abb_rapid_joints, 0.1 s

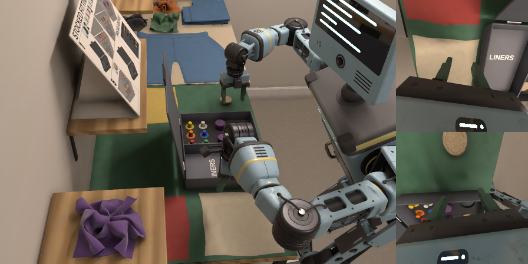R joints 120 88 -92 122 -85 86 -66, 380 -417 96, -1 10 -99, -99 -17 0, 72. L joints 121 25 -86 104 83 -91 68, 506 62 141, 18 -3 -98, -19 -98 0, 46. Torso joints 380. Base. Camera 701 902 1126, -10 -73 -67, -99 10 3
T_ROB_R: MoveAbsJ [119.6,88.0,-92.0,121.8,-85.5,86.3,-66.2], vmax, fine, tool0;
T_ROB_R: g_MoveTo 72.4;
T_ROB_L: MoveAbsJ [120.6,24.9,-85.8,104.3,82.6,-90.6,68.4], vmax, fine, tool0;
T_ROB_L: g_MoveTo 45.8;
Set_torso [379.6];
Set_base [0.0,0.0,0.0];

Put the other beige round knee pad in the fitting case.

T_ROB_R: MoveAbsJ [117.6,90.3,-91.6,117.4,-88.9,86.4,-70.8], vmax, fine, tool0;
T_ROB_L: MoveAbsJ [120.6,24.8,-85.9,104.2,82.6,-90.6,68.4], vmax, fine, tool0;
T_ROB_L: g_MoveTo 45.4;
Set_base [0.0,0.2,0.0];
